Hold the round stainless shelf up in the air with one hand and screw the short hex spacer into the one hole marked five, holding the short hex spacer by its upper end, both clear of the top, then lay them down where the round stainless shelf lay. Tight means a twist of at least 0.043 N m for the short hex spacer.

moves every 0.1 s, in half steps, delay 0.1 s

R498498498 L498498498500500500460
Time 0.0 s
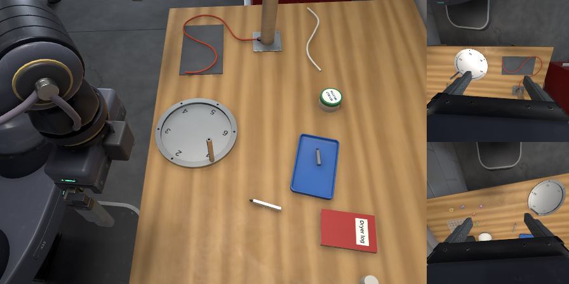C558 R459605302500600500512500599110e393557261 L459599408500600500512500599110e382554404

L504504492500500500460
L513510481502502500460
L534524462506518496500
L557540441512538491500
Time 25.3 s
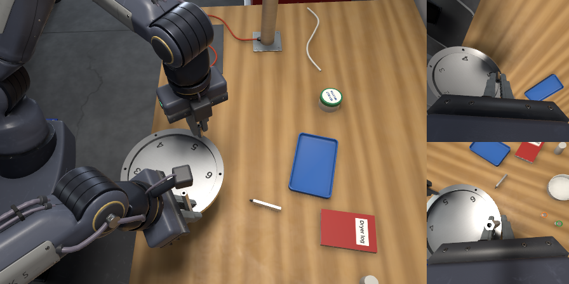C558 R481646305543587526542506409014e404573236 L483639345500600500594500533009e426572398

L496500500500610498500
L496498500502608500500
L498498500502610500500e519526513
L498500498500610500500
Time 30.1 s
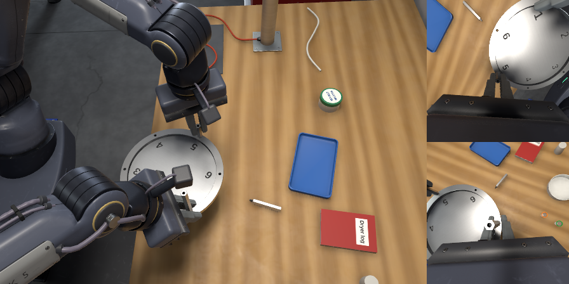C558 R481646305543587526542506409014e404573236 L483639344501600500403501477009e417563385

L498498500500612500500
L498498500502616500500
L498500500502616500500
R496494502506500502500 L498500500500614500500e517516519
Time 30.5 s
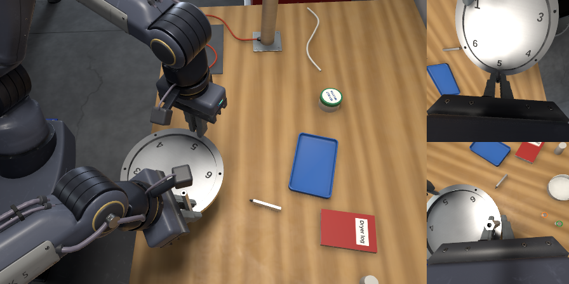C558 R481646306543586526542506409014e404573236 L483639344501600500419500559009e419564388

L498500500500616500500
L498500500502614500500
L496498500502614500500
L496498500500614500500
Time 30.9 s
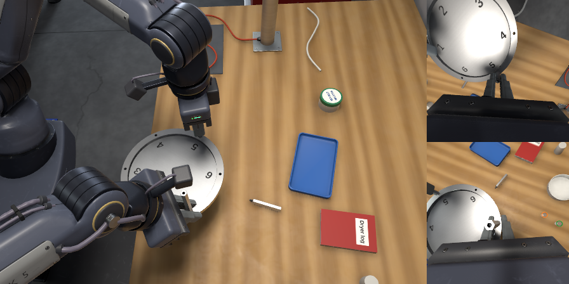C558 R481646305543586526542506409014e404573236 L483639345500600500493500600009e421567392

L498500500500616500500e517520519
L498500498500616500500
L498500498500616500500
L498498498502616500500
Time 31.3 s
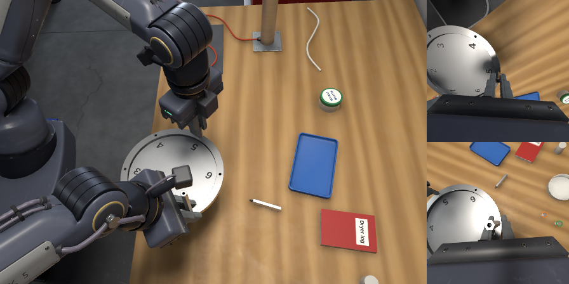C558 R481646305543586526542506409014e404573236 L483640345500600500572500569009e424570396

L498500498502616500500e519522515
L498500498500614500500
L496500500500614500500
L496500498500614500500
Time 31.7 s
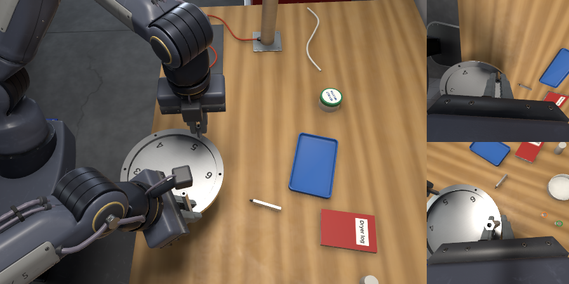C558 R481646305543586526542506409014e404573236 L483639345500600500599500489009e427574400

L496500498500614500500e519524513
L498500498500616500500
L498500498500616500500
L498500498500614500500
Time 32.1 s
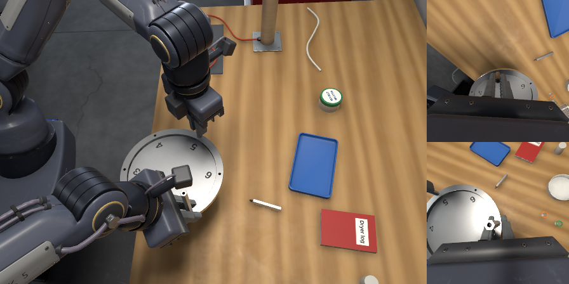C558 R481646305543586526542506409014e404573236 L483640345500600500555500417009e430579403

L496500498500606500512e517526511
L496500498500566498500
L498500498500524500500
L498498498500504500500
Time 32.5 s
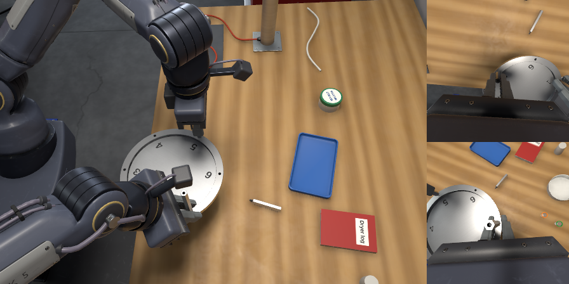C558 R481646306543586526542506409014e404573236 L483640345500600500496500400009e432583405

hold
R496494500
hold
hold
hold
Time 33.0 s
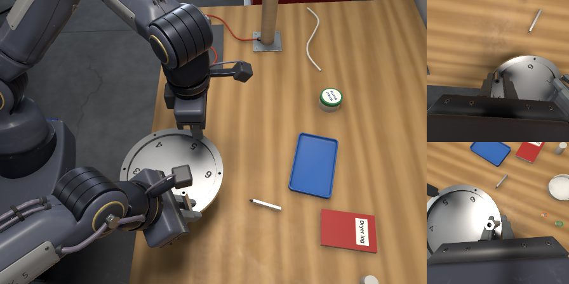C558 R481646306543586526542506409014e404573236 L483640344500600500496500400021e433583405

L498498502500452500500
L498498502500402498500
L496498500500386498500e489480486
L496498500500386500500
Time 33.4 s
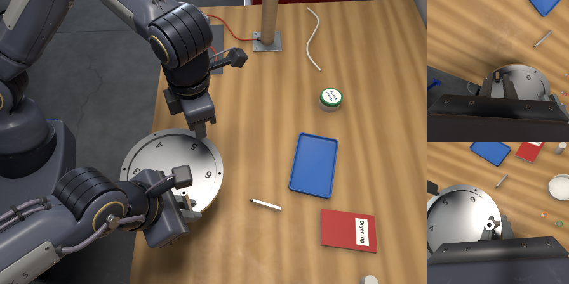C558 R481646306543586526542506409014e404573236 L483640345501600500541500409021e431580404

L498498500500384500500
L498498502500384500500
L498498500500384500500e491486486
L496498500500386500500
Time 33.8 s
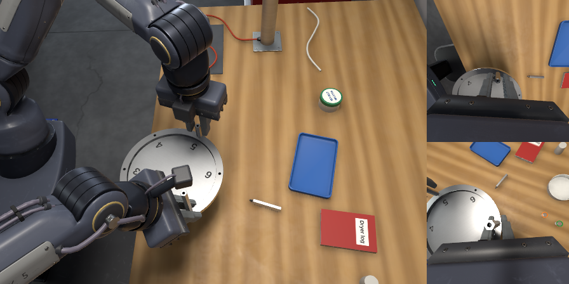C558 R481646306543586526542506409014e404573236 L483640345500600501596500474021e428576401

L496498500500384498500
L496498500500382498500
L498498500500386500500
L498498500500384500500e495490484
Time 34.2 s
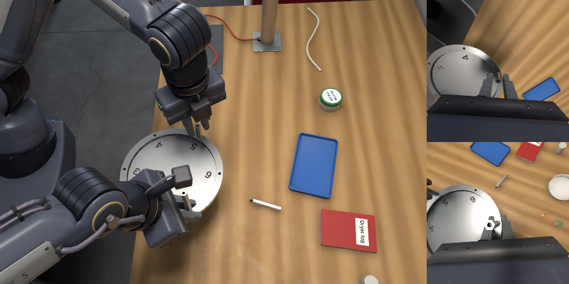C558 R481646306543586526542506409014e404573236 L482640345500600501582499558021e425571397

L498498500500386500500
L498498500500386498500
L498498500500388498500
L496498500500386500500
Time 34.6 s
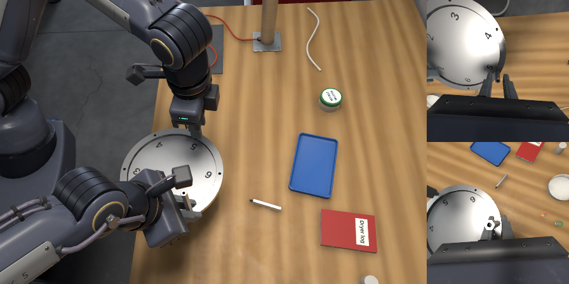C558 R481646306543586526542506409014e404573236 L483640345500600501510499600021e422568394

L498498500500382500500e493492484
L498498500500386498500
L498498500500386498500
L496498500500386498500
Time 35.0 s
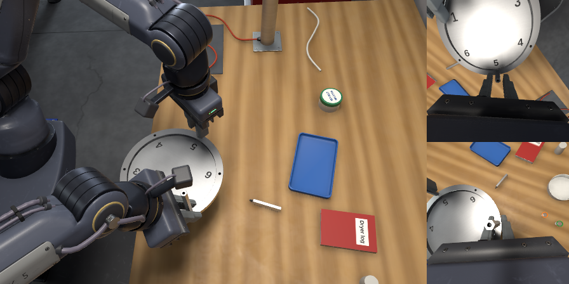C558 R481646306543586526542506409014e404573236 L482640345500600501429499570021e420566390

L498498500500388498500
L498498500500384500500e495494484
L498498500500386500500
L498500500500392498479
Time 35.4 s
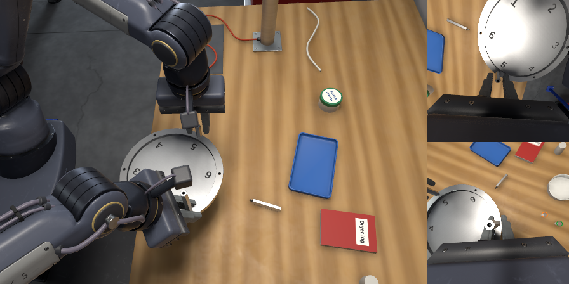C558 R481646305543586526542506409014e404573236 L482639345500600501400500491021e418563386

L498498500500434498500
hold
L498498502500496500500
hold
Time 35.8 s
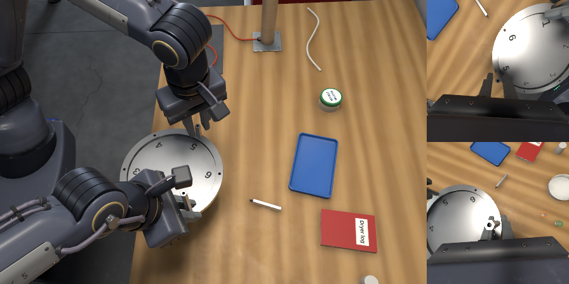C558 R481646305543586526542506409014e404573236 L482640345500600501412500453016e417562383

hold
L498498500500508500500
L498498500500550500500
L498500500500592500500
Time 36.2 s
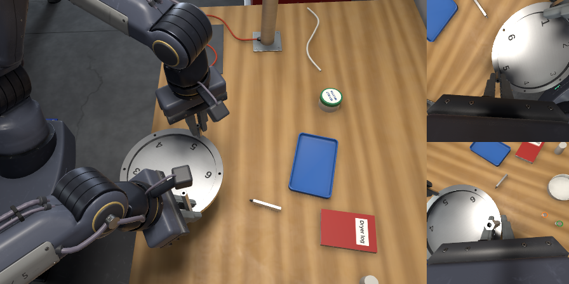C558 R481646305543586526542506409014e404573236 L483639345500600501409500459009e417562383

L496500500500610500500
L496498500500614500500e515514523
L498498500500616502500
L498500500500614502500
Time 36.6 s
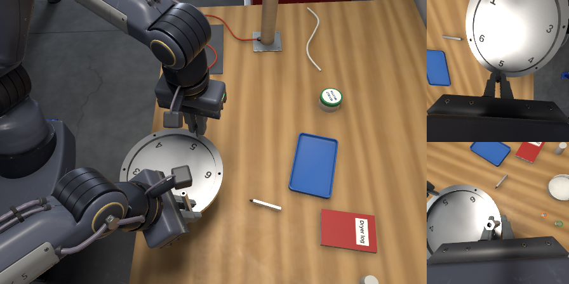C558 R481646305543586526542506410014e403573236 L482639345500600501408500540009e419564388

L498500500500614500500
L496500500500614500500
L498498500500618500500
L498498500500616500500e517518517
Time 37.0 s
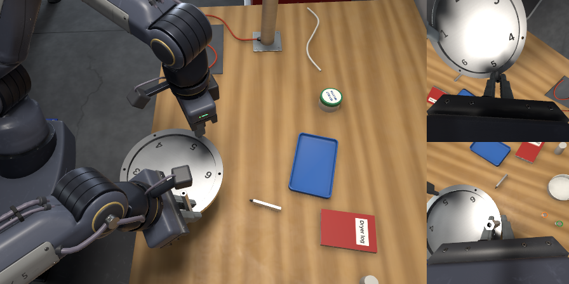C558 R481646305543586526542506409014e403573236 L482640345500600500471500596009e421566391

L498498500500616500500
L498500500500616500500
L498500500500614500500
L498500500500616500500
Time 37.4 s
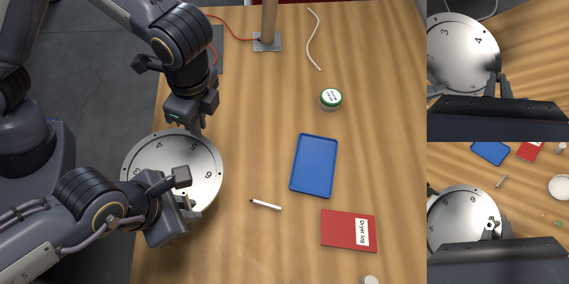C558 R481646305543586526542506409014e403573236 L482640345500600500555500584009e423570395

L498498500502616500500e517520517
L496498500502616500500
L496500500500616500500
L498500500500616500500
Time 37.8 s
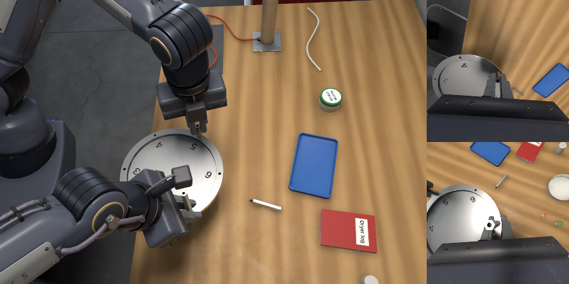C558 R481646306543586526542506409014e403573236 L482640345500600501599500512009e426573399

L498500500500616500500e519526515
L498500500500614500500
L498500500500616500500
L498498500500616500500
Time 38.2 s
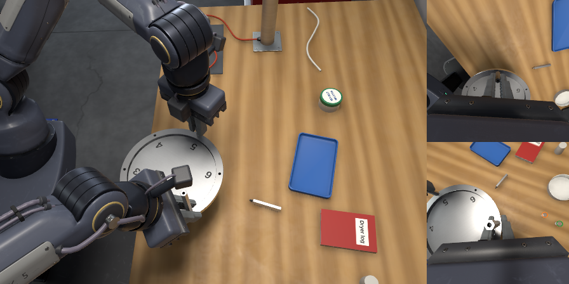C558 R481646306543586526542506409014e403573236 L482640345500600500573500431009e429578402

L498498500500614500500e519526511
L498500500500608500512
L498500500500568500500
hold
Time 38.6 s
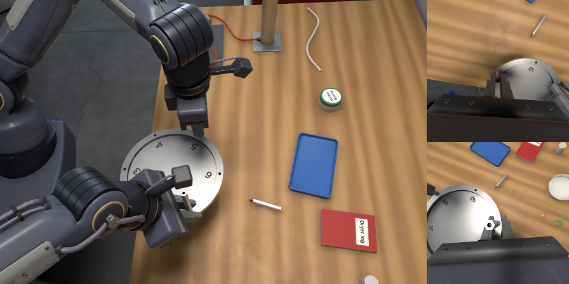C558 R481646306543586526542506409014e403573236 L483640345500600500501500400009e432583405

hold
hold
hold
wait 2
L496498500500452498500
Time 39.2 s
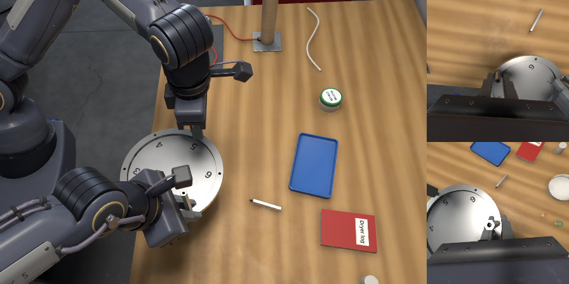C558 R481646306543586526542506409014e403573236 L483640345500600501497501400021e433583405

L496498500500404498500
L496498500500386500500e491482486
L498498500500384500500
L498498500500384498500
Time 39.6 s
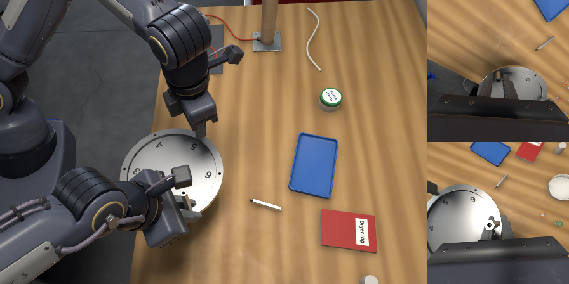C558 R481646306543586526542506409014e403573236 L482640345500600501551501414021e430579403

L498496500502386498500
L498498500500388500500e493486484
L498498500500384500500
L496498500500384500500
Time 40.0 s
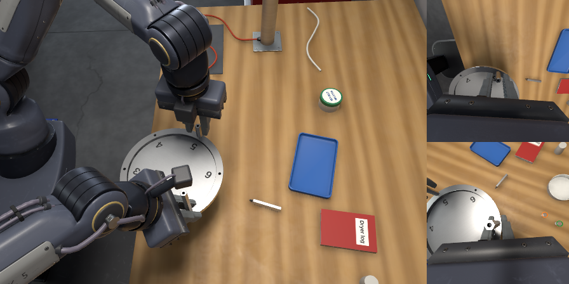C558 R481646305543586526542506409014e404573236 L482640345500600501599500484021e427575400

L496496498500384498500e491486484
L498498500500384498500
L498498500500386498500
L498498498500386500500
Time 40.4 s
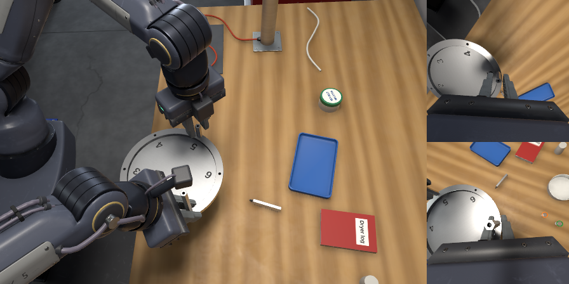C558 R481646306543586526542506409014e404573236 L482640345500600501575499566021e425571397

L498498500500384500500
L498498500500384498500
L496498500500386498500e493492486
L496498500500384498500
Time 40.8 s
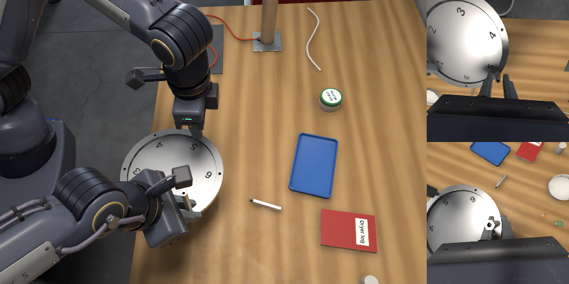C558 R481646306543586526542506409014e404573236 L482640345500600501498499600021e422568392

L498498502500384500500
L498498500500384500500
L498498500500384498500
L498498500500388498500
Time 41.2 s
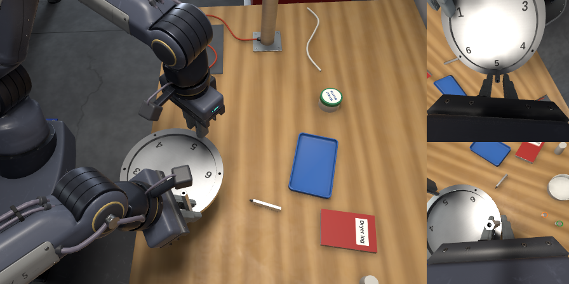C558 R481646306543586526542506409014e403573236 L482640345499600501422499562021e420565389

L498498500500386498500e495494484
L498498500500386498500
L498498500500392500479
L496498500500432500500
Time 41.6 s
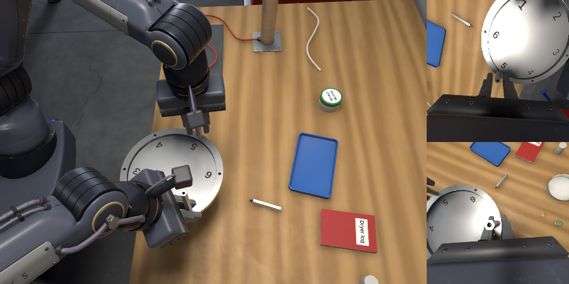C558 R481646306543586526542506409014e403573236 L482640345500600501402500481021e417563385

L498498500500476500500
hold
hold
hold
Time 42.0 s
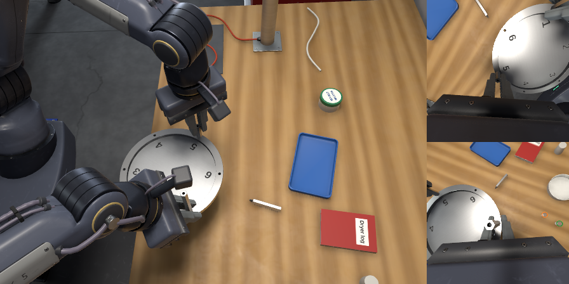C558 R481646305543586526542506409014e403573236 L482639345499600501412500452009e417563383

L496500500500508500500
L496500500500548500500
L498498500500592500500
L498498500500612500500
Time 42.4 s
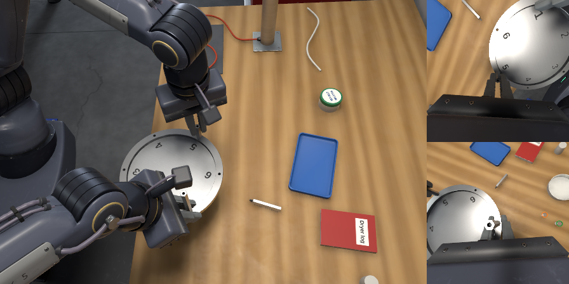C558 R481646305543586526542506409014e403573236 L482640345500600501403500476009e417563384

L498500500500614500500e515512521
L496500500500614500500
L498500500500614502500
L498498500500616502500
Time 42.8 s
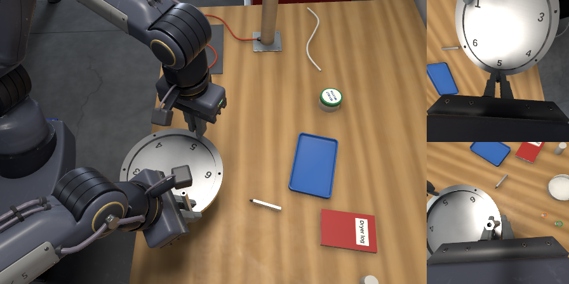C558 R481646305543586526542506410014e403573236 L482640345500600501419500559009e419565388

L498498500500614500500
L496500500500616500500e515516519
L496500500500614500500
L498500500500614500500
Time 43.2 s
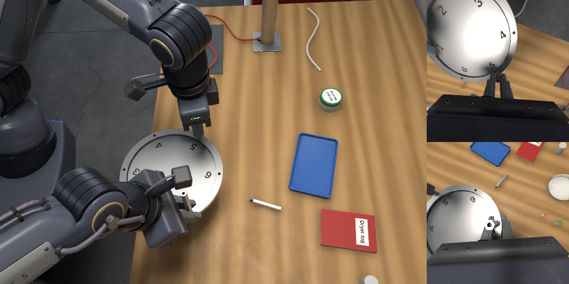C558 R481646305543586526542506409014e403573236 L482640345500600501493499600009e421567392

L498498500500614502500
L498498500500614502500
L498500500500614500500e517520517
L498500500500614500500
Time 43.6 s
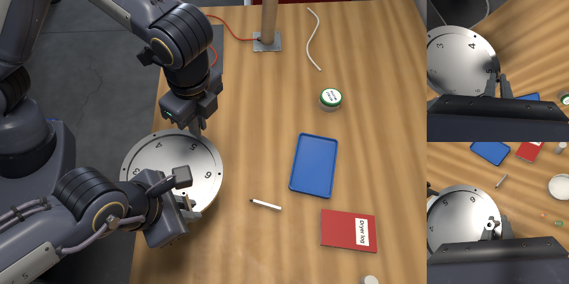C558 R481646305543586526542506409014e404573236 L482640345500600501572500570009e424570396

L498500500500616500500
L498498500500616500500
L496498500502614500500e519524515
L496500500502616500500
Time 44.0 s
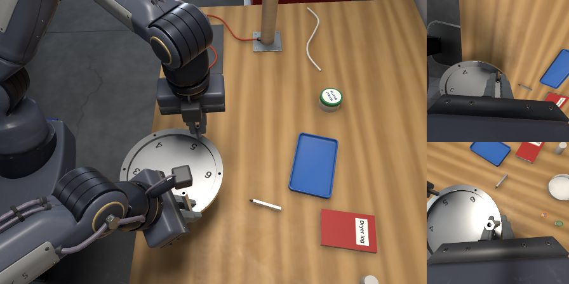C558 R481646306543586526542506409014e403573236 L482640345500600501599500490009e427574399

L498500500500616500500
L498500500500614500500
L498500500500612502500
L498500500500616502500e521528511
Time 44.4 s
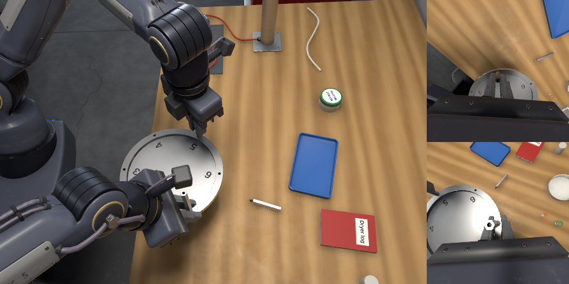C558 R481646306543586526542506409014e403573236 L482640345500600501556501417009e430579403

L498500500500606500512
L496500500500566500500
hold
hold
